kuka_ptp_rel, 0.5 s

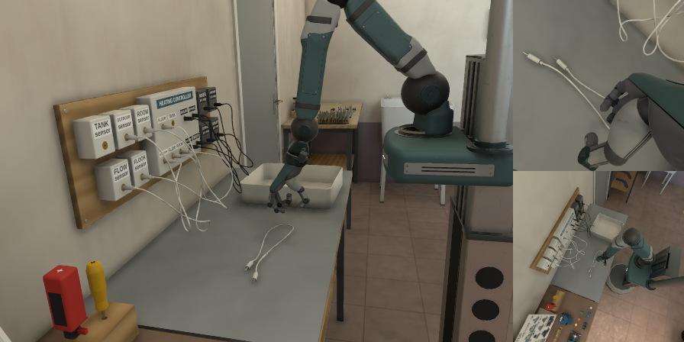R joints -10 34 138 -8 14, 397 81 124, -35 8 -93, 93 -3 -36, 24, tips 16 19 108, 16 74 108, 6 43 74. Torso joints 757. Base. Camera 173 1136 566, 28 -92 -28, -96 -28 -5

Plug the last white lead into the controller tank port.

PTP_REL {A1 -3.88, A2 -0.25, A3 -1.39, A4 5.06, A5 3.12}
GRIP(16.0)
SET_thumb({thumb_x 0.4, thumb_y 0.6, thumb_z -0.1})
SET_index({index_x 0.6, index_y -3.5, index_z -0.2})
SET_middle({middle_x 0.0, middle_y 0.0, middle_z 0.9})
